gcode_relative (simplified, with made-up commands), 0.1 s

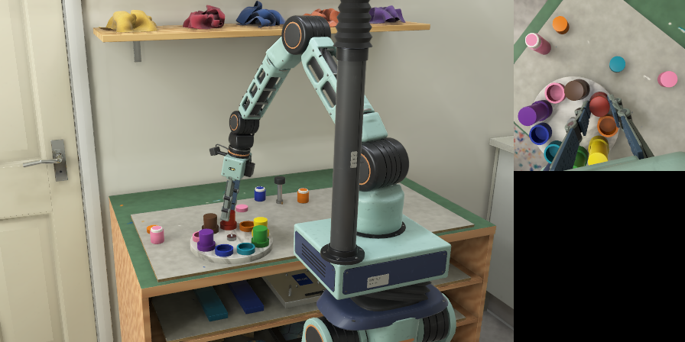R 525 190 940, 11 15 -98, 82 -57 0, 39. Base. Camera -1020 667 1607, 89 -33 -32, -35 -94 0

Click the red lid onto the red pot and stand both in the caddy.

G91 G1 X-0.1 Y0.1 Z-0.8 A0.0 B0.0 C0.0 S49.6
